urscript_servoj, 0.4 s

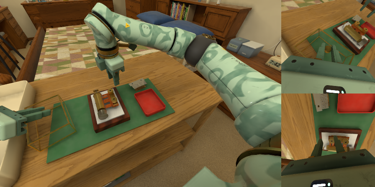R joints 104 30 -75 94 -144 127 100, 583 -140 934, 15 -2 -99, -98 -13 -15, 36. L joints 63 50 -46 117 -127 64 -17, 578 125 902, 49 -66 -58, -80 -60 0, 21. Torso joints 191. Base. Head -31 45. Camera 205 -42 1225, 60 -37 -71, -52 -86 0
servoj([1.8212, 0.5219, -1.3138, 1.6361, -2.5047, 2.2086, 1.7417]) # right
rq_move(171) # right
servoj([1.1049, 0.8697, -0.7985, 2.0440, -2.2213, 1.1142, -0.3018]) # left
rq_move(207) # left
set_torso([0.191])
set_base([0.000, 0.000, 0.0000])
set_head([-0.5433, 0.7869])

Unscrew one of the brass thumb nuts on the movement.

servoj([1.2447, 0.8661, -0.7762, 2.0549, -2.1789, 1.2401, -0.2873]) # left
rq_move(255) # left
set_base([0.000, 0.000, 0.0004])
